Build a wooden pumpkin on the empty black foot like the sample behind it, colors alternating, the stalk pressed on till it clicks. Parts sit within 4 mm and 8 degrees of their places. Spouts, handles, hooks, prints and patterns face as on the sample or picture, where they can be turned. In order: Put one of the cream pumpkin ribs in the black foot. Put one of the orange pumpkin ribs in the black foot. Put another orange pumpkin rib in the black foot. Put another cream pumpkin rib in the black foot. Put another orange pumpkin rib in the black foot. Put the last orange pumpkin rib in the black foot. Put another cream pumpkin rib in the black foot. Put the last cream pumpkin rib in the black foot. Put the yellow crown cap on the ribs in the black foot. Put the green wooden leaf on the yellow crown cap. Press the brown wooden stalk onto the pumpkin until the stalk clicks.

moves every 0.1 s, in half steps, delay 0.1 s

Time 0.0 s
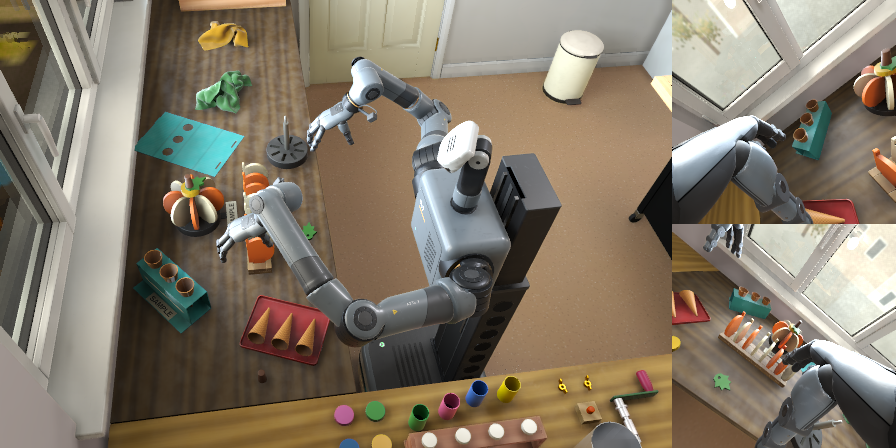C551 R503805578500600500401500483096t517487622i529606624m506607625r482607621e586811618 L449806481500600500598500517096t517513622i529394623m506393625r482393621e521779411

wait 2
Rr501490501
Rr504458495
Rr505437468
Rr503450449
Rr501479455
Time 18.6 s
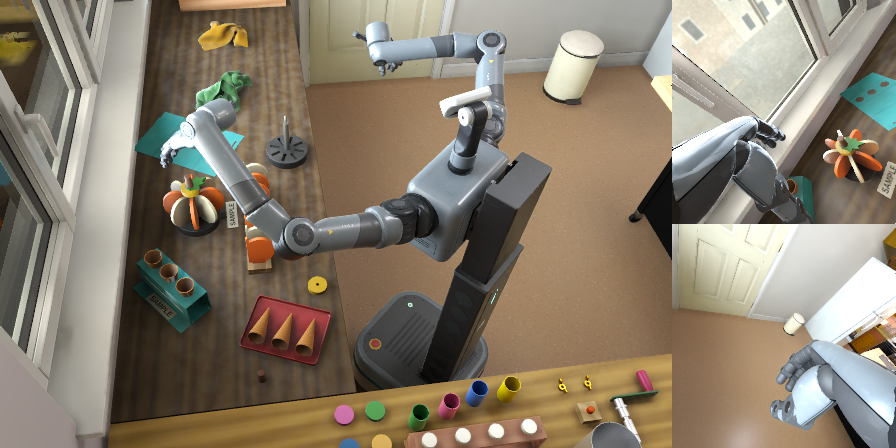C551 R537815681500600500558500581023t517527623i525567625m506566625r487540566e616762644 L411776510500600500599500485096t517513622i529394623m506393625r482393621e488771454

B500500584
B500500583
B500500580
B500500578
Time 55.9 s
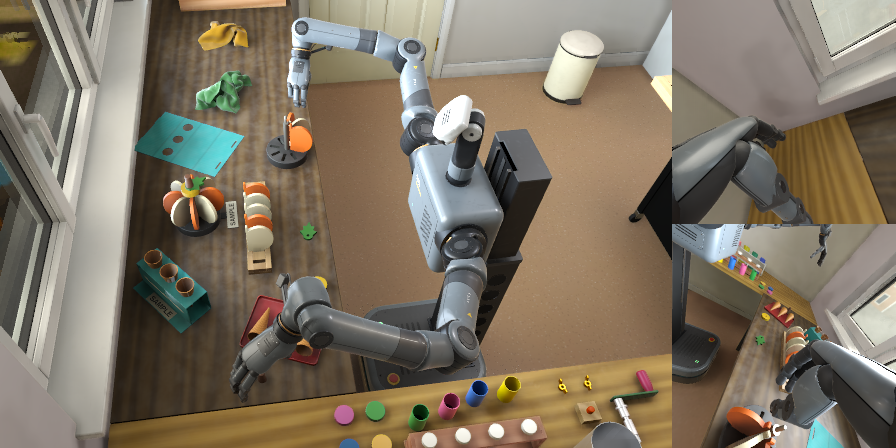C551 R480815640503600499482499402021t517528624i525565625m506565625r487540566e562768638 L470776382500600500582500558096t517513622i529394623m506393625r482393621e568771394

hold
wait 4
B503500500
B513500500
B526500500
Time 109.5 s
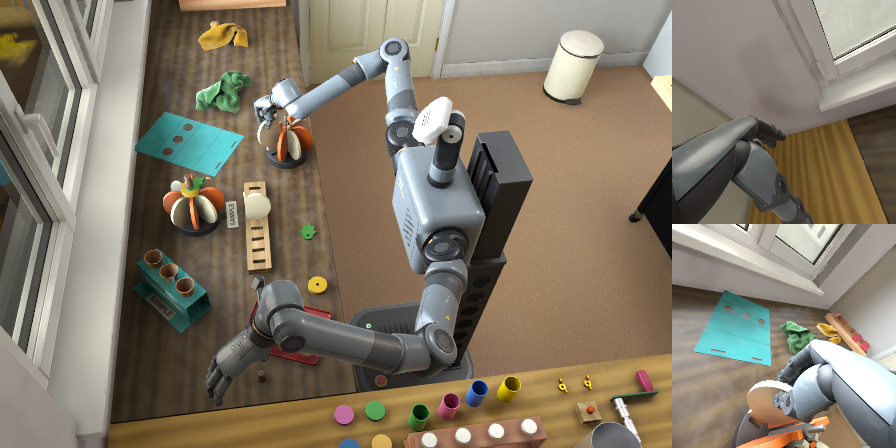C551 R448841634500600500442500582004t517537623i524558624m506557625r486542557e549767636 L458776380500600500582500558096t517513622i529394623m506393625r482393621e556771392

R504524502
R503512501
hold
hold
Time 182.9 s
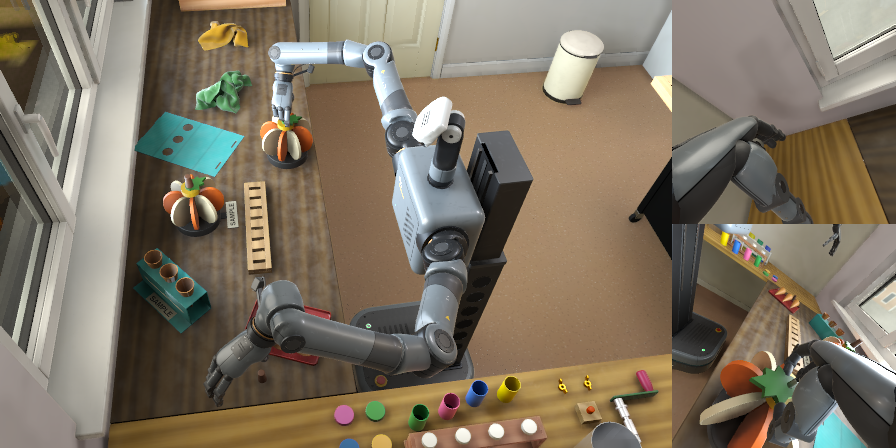C551 R465843646502600499486499401024t518519607i526574609m506545563r486543556e538770635 L458776379500600500582500558096t517513622i529394623m506393625r482393621e556771391

hold
R501498502t501508499i499491497
Rt501503500i500497499
Rt500499500i500501500
R503496501t500498500i500501500
R503488501t500498500i500502500
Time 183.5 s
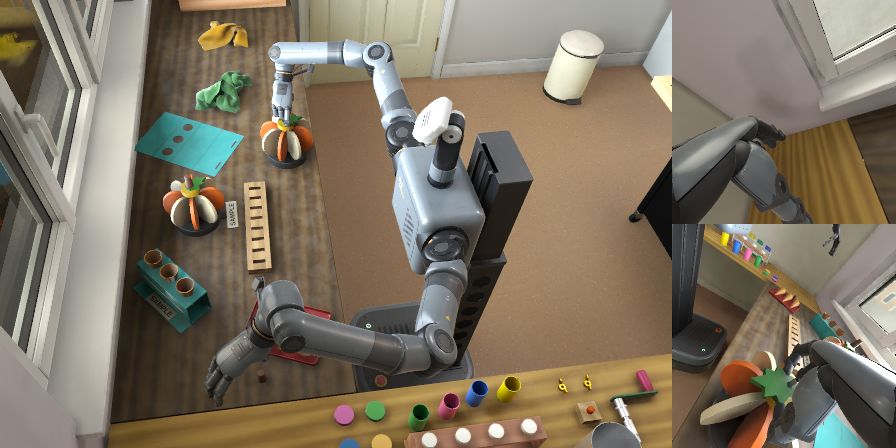C551 R465842646502600499486499401026t517518608i527576609m506545563r486543556e539770635 L458776380500600500582500558096t517513622i529394623m506393625r482393621e556771392

R500480500t500498500i500502500
R499470498t500497501i500503501m500499502r500499502
R500462500m500499507r500498506
R502466499i500501500m500498507r500497507
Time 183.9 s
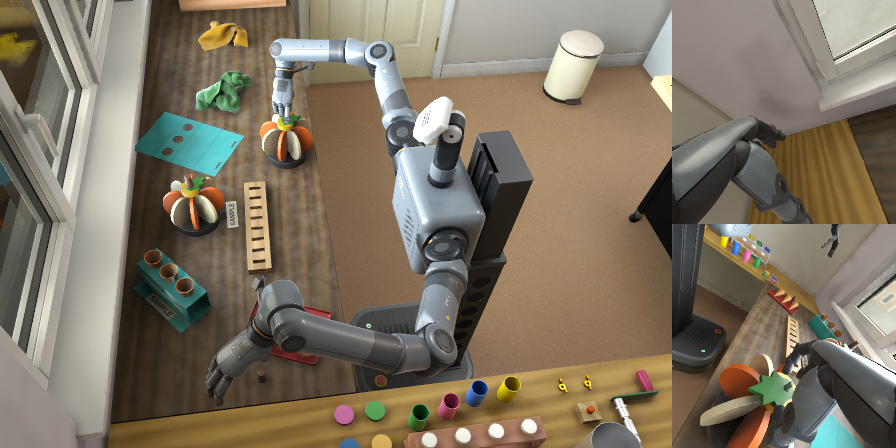C551 R465837646502600499486499401029t517515608i527578610m506544564r487542557e540769635 L458776380500600500582500558096t517513622i529394623m506393625r482393621e556771392

R502476499m500499507r500499506
R500486500m500500505r500500504
Rm500501504r500500503
hold
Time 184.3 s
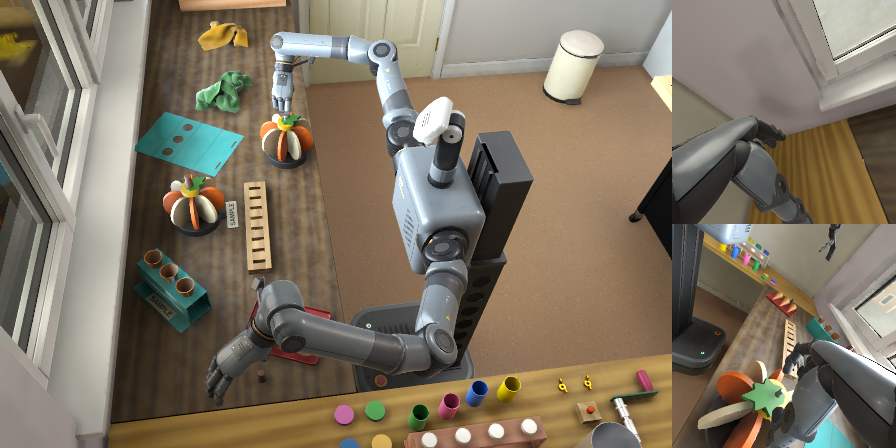C551 R466832646502600498486499401030t517514609i527579610m506543573r487540565e541768635 L459776380500600500582500558096t517513622i529394623m506393625r482393621e556771392

hold
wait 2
Rt500499501i500501502m500500501
Rt500496507i500507509m500501512
Rt499487513i501517514m500514533
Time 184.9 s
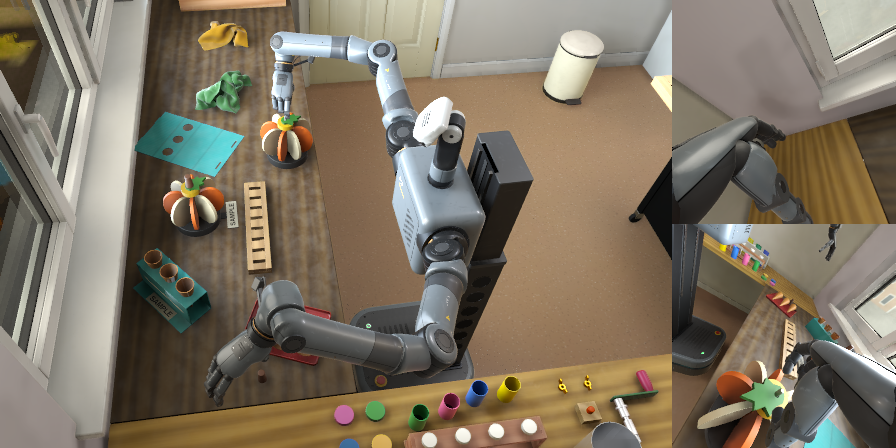C551 R465833646502600498486499401033t517513611i527581614m506543578r487540566e541768635 L458776380500600500582500558096t517513622i529394623m506393625r482393621e556771392

Rt500478512i502521511m500544546
Rt500479506i501516504m500557535
Rm500542514
Rt500494499i500504499m500524501
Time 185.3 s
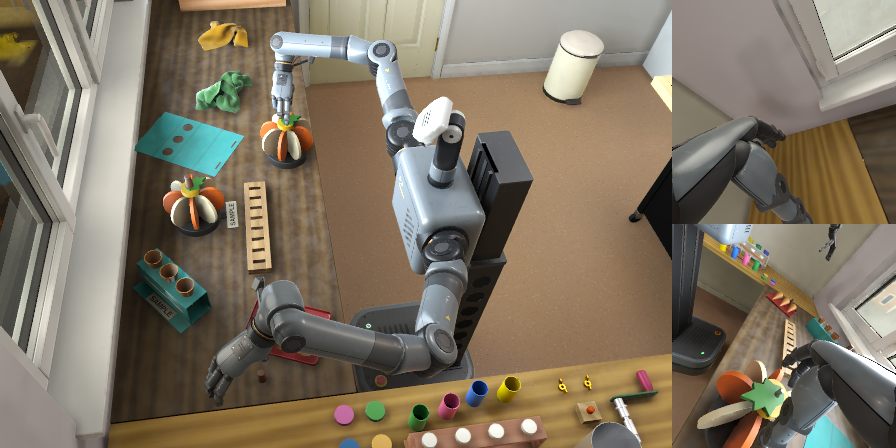C551 R465833646502600498486499401090t517490623i529603624m506592625r487540566e541768635 L458776380500600500582500558096t517513622i529394623m506393625r482393621e556771392

Rm500510499
hold
hold
R500490500t500505502i500495502m500495500
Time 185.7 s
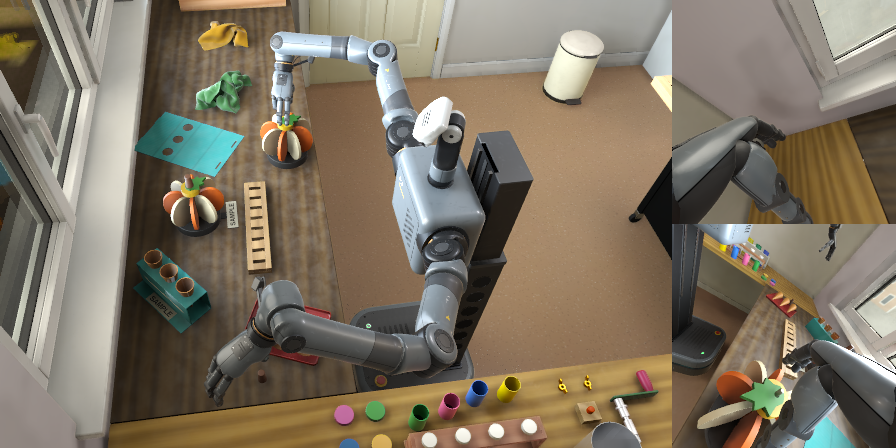C551 R465833646502600498486499401096t517487622i529607623m506606625r487540566e541768635 L458776380500600500582500558096t517513622i529394623m506393625r482393621e556771392

R501478497
R503466489
R500458474t500507501i500499500m500499500
R500470446500504500500t500511502i500497501m500497501r500500499
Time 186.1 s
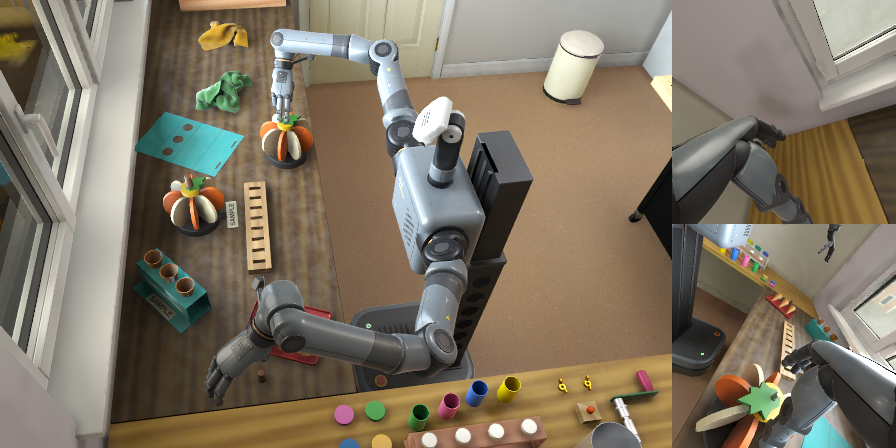C551 R465826643502600499486499401091t517493624i529601625m506601625r487540566e544767635 L458776380500600500582500558096t517513622i529394623m506393625r482393621e556771392

R500488417500506500500t500502500i500496500m500497500r500500501
R502504400500508500500t500501500i500498500r500500501
R499512392500508500500t500497499i500501499
R500516390500508500500i500502500
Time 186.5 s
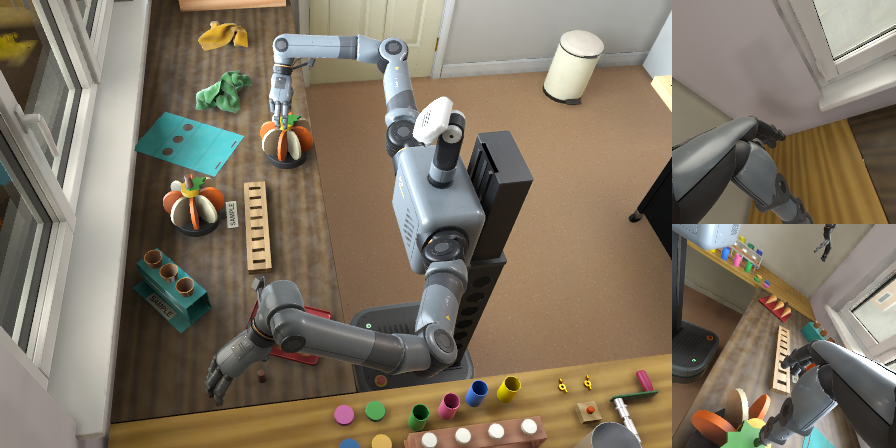C551 R465826622502600499481500402084t517498624i528599625m506598625r487540567e551766635 L459776380500600500582500558096t517513622i529394623m506393625r482393621e556771392

R500516390498508501500t500504500i500498500m500497500r500500499
R500516390498508501500t500501500i500498500m500498500r500500499
R500516390498508501500t500502500i500497500m500496500r500501500
R500516390499508498500i500497500r500500501
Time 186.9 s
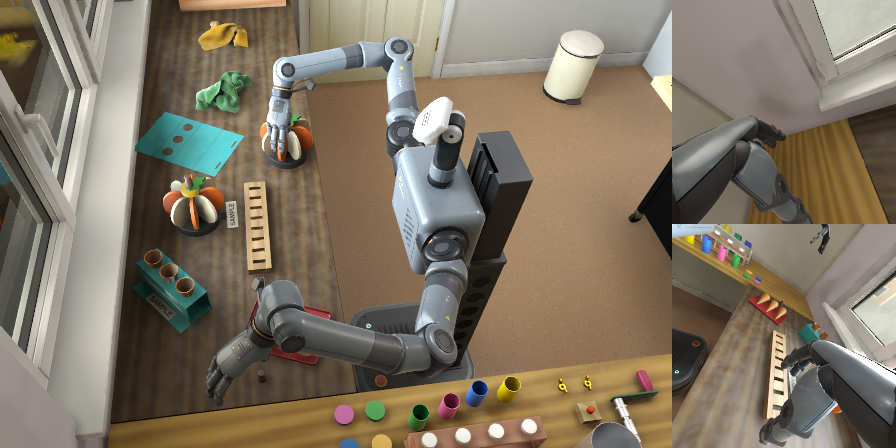C551 R464829601501600499475500403081t517499624i528597625m506596625r487540566e552765635 L459776380500600500582500558096t517513622i529394623m506393625r482393621e556771392

R498516391499508498500t500502500i500497500m500497500
R498516391498508501500i500497500m500498500
R500516390498508501500i500501500r500500499
R500516390498508501500t500508500i500498500m500496500r500500498
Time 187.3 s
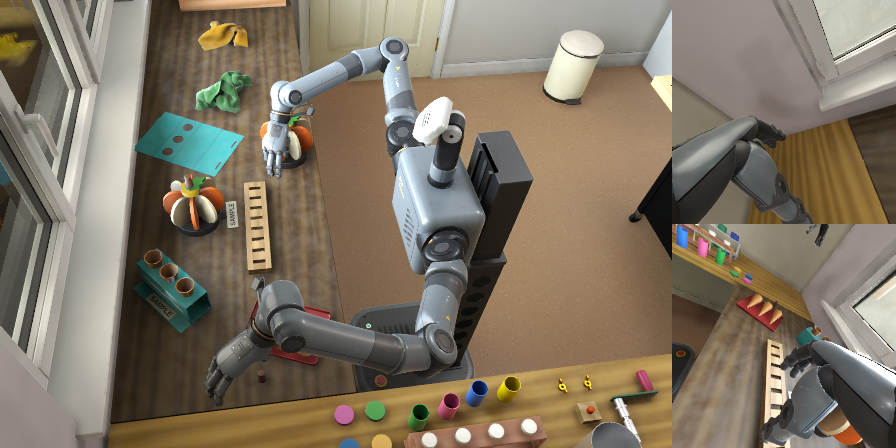C551 R464833576502600499469500405076t517501624i528594625m506593625r487540567e545766635 L458776380500600500582500558096t517513622i529394623m506393625r482393621e556771392

R500516390498508501500t500503500i500497500m500497500r500500499
R500514390498508501500r500500501
R498516391500508500500t500500499i500497500m500498500r500500501e433510483
R498516391500508500500i500497500
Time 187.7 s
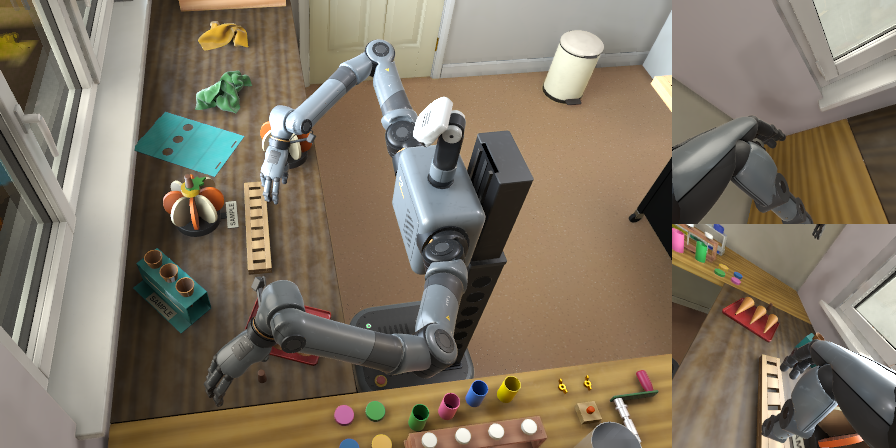C551 R463836551502600499463500407069t517504624i528591625m506590625r487540566e532769632 L458776380500600500582500558096t517513622i529394623m506393625r482393621e556771392

R497514389499508503500t500502500i500497500m500497500
R497516389498508501500i500497499
R498516391500508500500t500506501i500500499m500498500
R498518391500508500500t500502500i500499500m500498500
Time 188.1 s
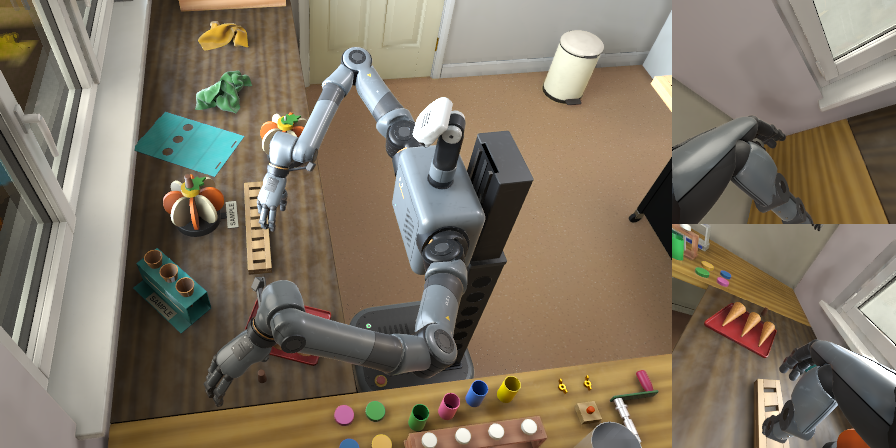C551 R463840524502600500457500409063t517507624i527587624m506587625r487540567e513773623 L459776380500600500582500558096t517513622i529394623m506393625r482393621e556771392

R496518392498508501500i500498500
R496516392499510503500t500506499i500494500m500496499r500500498
R495516390501510502500t500502500i500496500m500497500r500500501e428528418
R495516390500508500500t500504500m500497500r500500499e435524406
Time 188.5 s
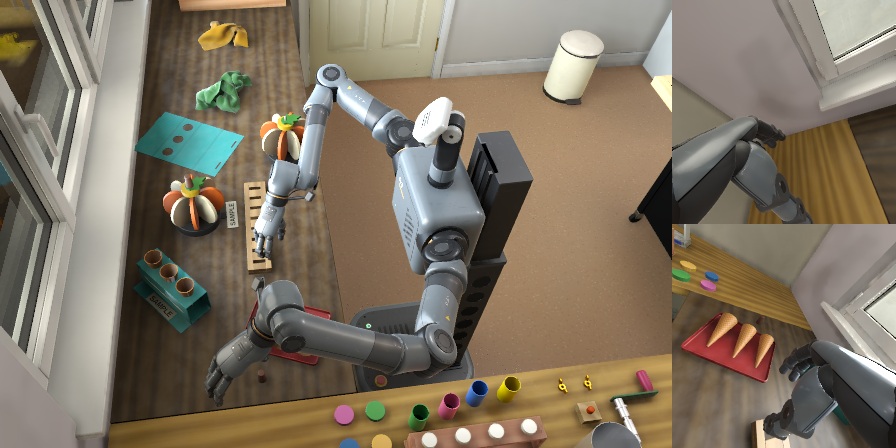C551 R463843502501600500452500412056t517511623i527584624m506584624r487540566e496779607 L458776380500600500582500558096t517513622i529394623m506393625r482393621e556771392

R495516390500508500500t500501500i500498500r500500501
R495518390501510502500t500503500i500498500
R495516390499510503500t500509499i500495500m500496499r500500498
R495516390499508503500t500501500i500499500m500499500r500500501
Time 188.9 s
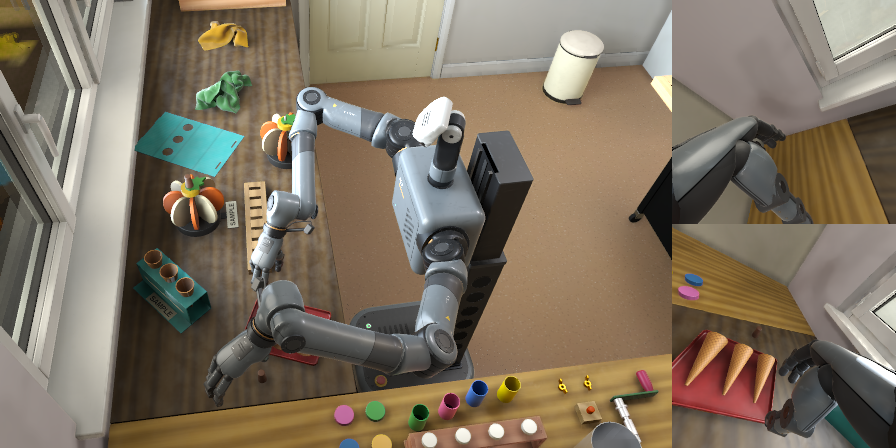C551 R462847478501600500447500415051t517514624i527581625m506582624r487540567e485785585 L458776380500600500582500558096t517513622i529394623m506393625r482393621e556771392

R494518391501508502500t500505500i500496500m500496500r500500499e481520389
R495518390500510500500t500497500i500499500m500499500r500500501e490516386
R495518390500510500500t500499500i500498500m500498500e502514386
R495518390501508502500m500499500
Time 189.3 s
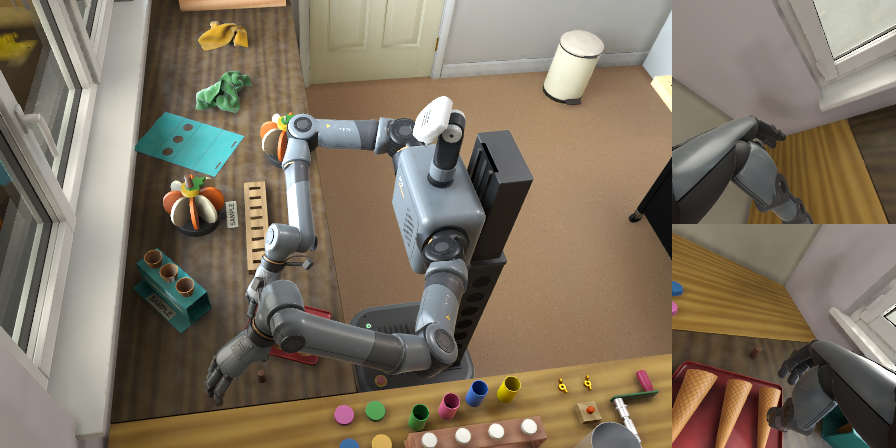C551 R461850453501600500442500419044t517517623i526578625m506578624r487540566e483789560 L458776380500600500582500558096t517513622i529394623m506393625r482393621e556771391

R494518391501508502500t500501500i500498500m500498500
R493524398501508502500t500503500m500499500
R495532412499508503500t500508500i500496500m500497500r500500498
R496544437499506503500t500501500i500499500m500500501r500500501
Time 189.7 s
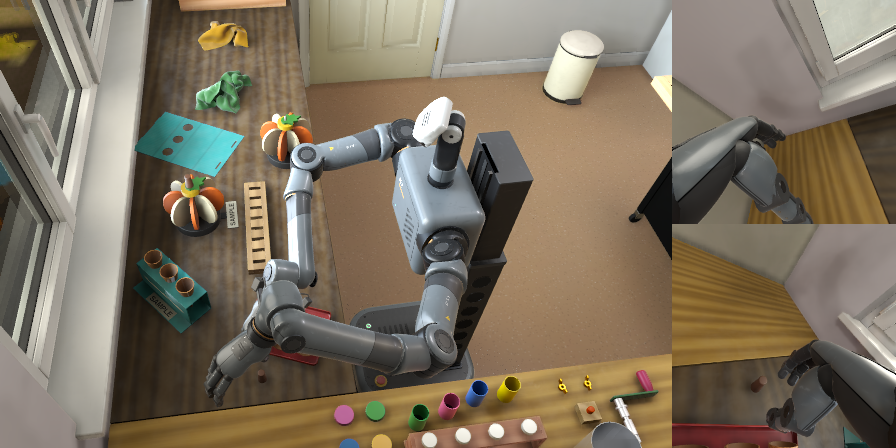C551 R461855430501600500438501422042t517518623i526576625m506577624r487540566e490794536 L458776379500600500582500558096t517513622i529394623m506393625r482393621e556771392

R495550465501504502500t500506500i500496500m500497500r500500499
R494542487t500498500i500501500m500499500r500500501
R494528499i500501500
R497512502
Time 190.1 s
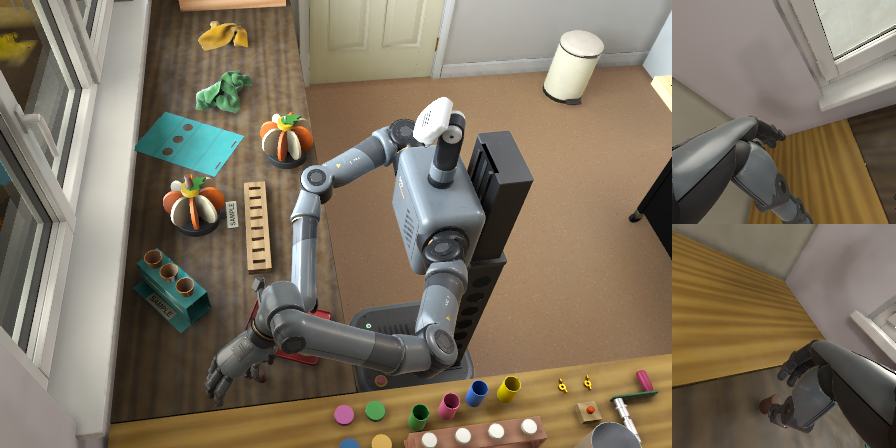C551 R460864422501600501436501423036t517521623i526574625m506575624r487540566e494800529 L458776379500600500582500558096t517513622i529394623m506393625r482393621e556771392

Rt500498500
hold
hold
R496502505
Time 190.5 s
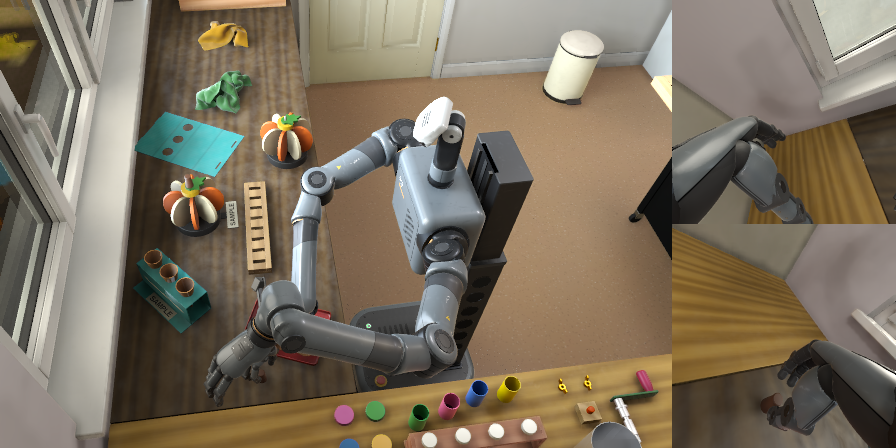C551 R460865422500600501436500423039t517519623i526575625m506575624r487540567e494800529 L458776379500600500582500558096t517513622i529394623m506393625r482393621e556771392

R494506509498502501500e494496506
R492512510
R491518508
R494526506
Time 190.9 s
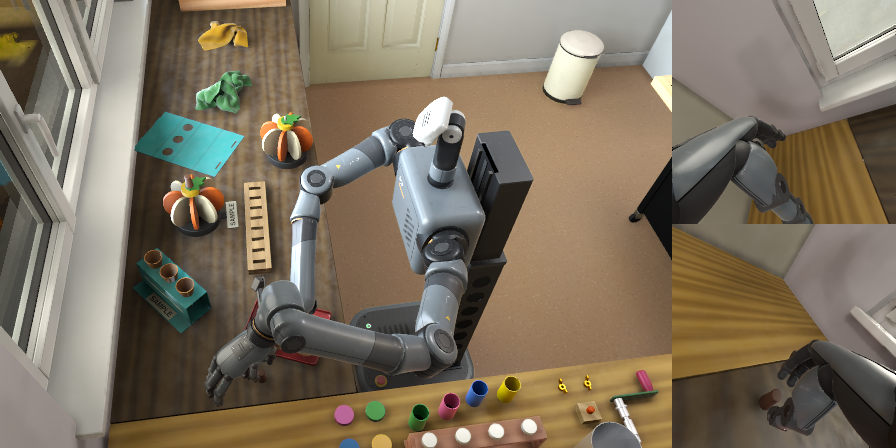C551 R458868424500600500435500424039t517519623i526575625m506575624r487540567e494800530 L458776380500600500582500558096t517513622i529394623m506393625r482393621e556771392

R497532502t500502500i500497500m500498500
R500528500t500505500i500495500m500495500
R500520500
R501510502t500504500i500495500m500495500
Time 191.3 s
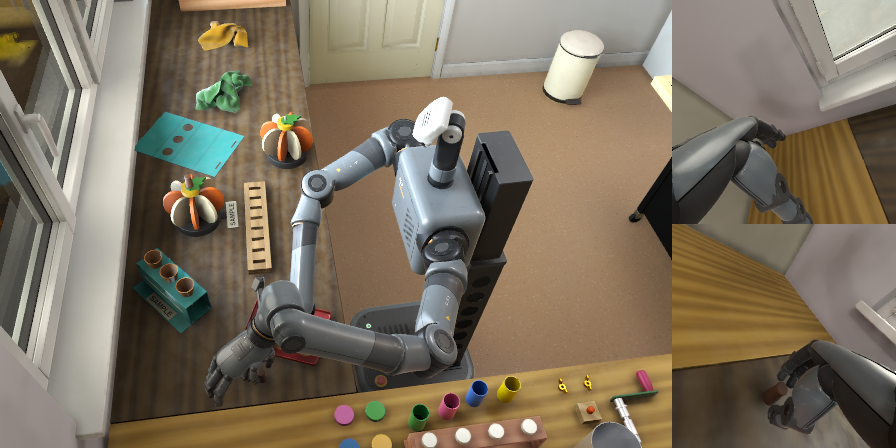C551 R458873424500600500435500424030t517523623i526570625m506570624r487540567e495804529 L458776379500600500582500558096t517513622i529394623m506393625r482393621e556771392

Rt500503500i500495500m500495500
Rt500503500i500495500m500495500
Rt500504500i500495500m500495500
Rt500504500i500495500m500495500
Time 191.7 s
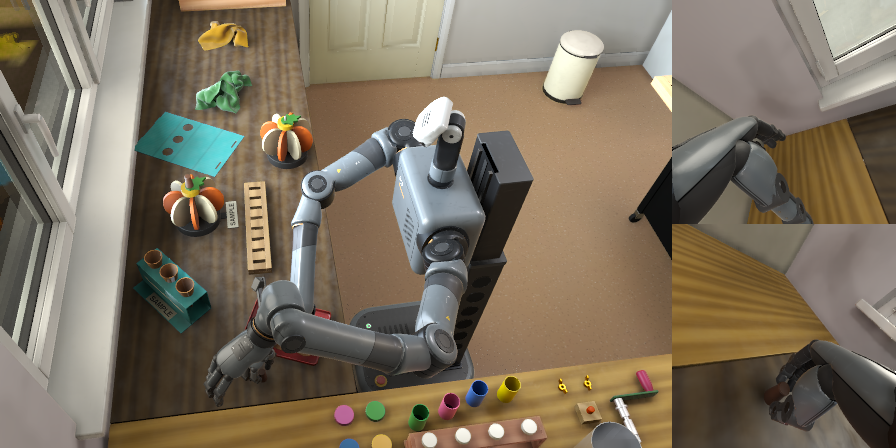C551 R458874424500600500435500424022t517526623i525565625m506565624r487540567e495804530 L458776380500600500582500558096t517513622i529394623m506393625r482393621e556771392

Rt500504500i500495500m500495500
R500500500t500504500i500495500m500495500
Rt500499500i500499500m500495500
Rm500495500
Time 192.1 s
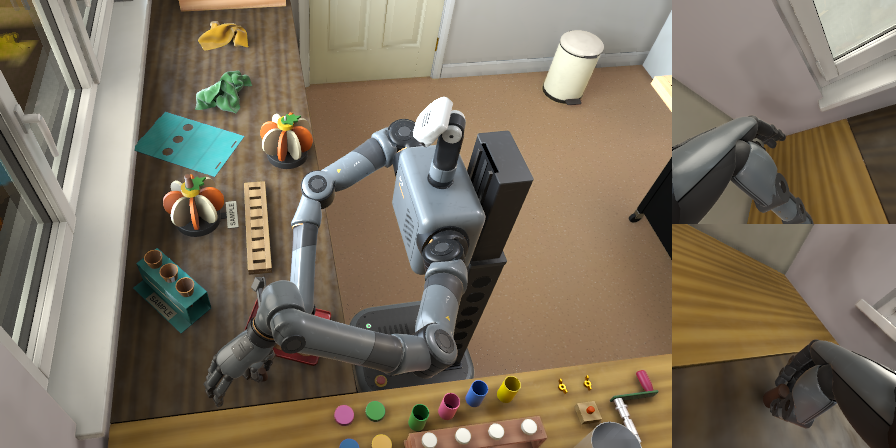C551 R458873424500600500435500424015t517528624i525562625m506558625r487540567e495804530 L459776380500600500582500558096t517513622i529394623m506393625r482393621e556771392

Rm500495500
Rm500495500
Rt500508499i500496499m500498499
Rt501517496i499492498m500496497r500500497
